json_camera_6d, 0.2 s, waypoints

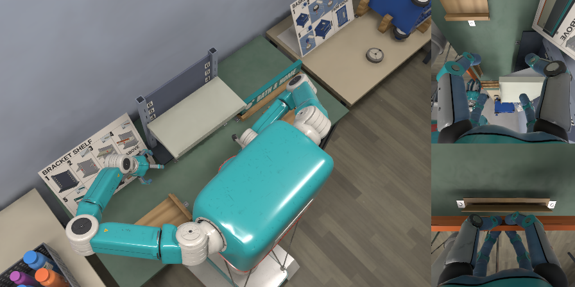R 135 81 1833, -1 45 89, 100 6 -2, 12, tips 0 -12 121, 13 0 122, 0 13 122, -13 0 122. L -254 92 1643, 37 10 92, -93 3 37, 89, tips 0 51 123, 51 0 123, 0 -51 123, -51 0 123. Base. Camera 1788, 1 -45 -89
{"right": {"position": [0.135, 0.081, 1.833], "rotation": [0.065, -0.892, 0.446, 0.998, 0.063, -0.019], "gripper": 0.012, "thumb": [0.000, -0.012, 0.121], "index": [0.013, 0.000, 0.122], "middle": [0.000, 0.013, 0.122], "ring": [-0.013, 0.000, 0.122]}, "left": {"position": [-0.254, 0.092, 1.643], "rotation": [-0.014, 0.994, -0.106, -0.929, 0.026, 0.369], "gripper": 0.089, "thumb": [0.000, 0.051, 0.123], "index": [0.051, 0.000, 0.123], "middle": [0.000, -0.051, 0.123], "ring": [-0.051, 0.000, 0.123]}, "base": [0.000, 0.000, 0.000]}

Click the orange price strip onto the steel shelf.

{"right": {"position": [0.107, 0.058, 1.795], "rotation": [0.074, -0.892, 0.447, 0.997, 0.071, -0.024], "gripper": 0.000, "thumb": [0.000, 0.016, 0.098], "index": [-0.025, 0.000, 0.084], "middle": [0.000, -0.026, 0.083], "ring": [0.025, 0.000, 0.083]}, "left": {"position": [-0.254, 0.092, 1.643], "rotation": [-0.014, 0.994, -0.106, -0.929, 0.026, 0.369], "gripper": 0.089, "thumb": [0.000, 0.052, 0.123], "index": [0.051, 0.000, 0.123], "middle": [0.000, -0.051, 0.124], "ring": [-0.051, 0.000, 0.123]}, "base": [0.000, 0.000, 0.000]}
